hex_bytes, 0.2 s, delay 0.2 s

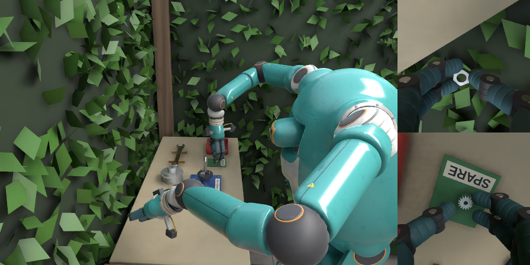R 68 617 1219, 1 100 0, 34 -1 -94, 17, tips 0 -18 145, 12 17 146, -12 16 147. L -170 559 742, -63 61 48, -71 -22 -67, 6, tips 0 13 145, 12 -9 147, -12 -12 146. Base. Camera 652, 0 39 92, 100 1 0

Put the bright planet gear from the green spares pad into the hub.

80080081D800800800F0E80080E8008007E57FE8007E4800800800800800800800FFF800800800800800800800800800800800800
